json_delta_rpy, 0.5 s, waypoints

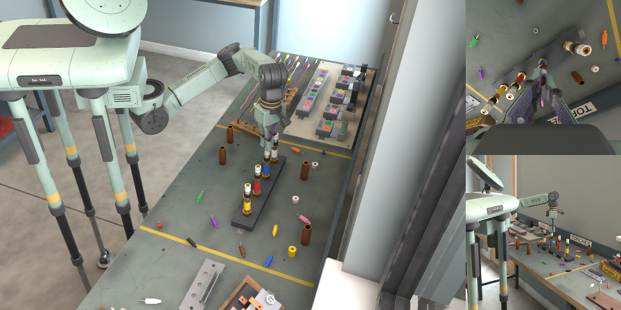R 623 -191 1024, 0 0 -100, 86 50 0, 6. Base. Camera 444 -1230 1854, 5 76 -64, 100 -6 0

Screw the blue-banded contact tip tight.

{"arm": {"position": {"x": 0.2, "y": -1.0, "z": -0.1}, "rotation": {"roll": -0.1, "pitch": 0.1, "yaw": -68.3}, "grip": 0.03}}
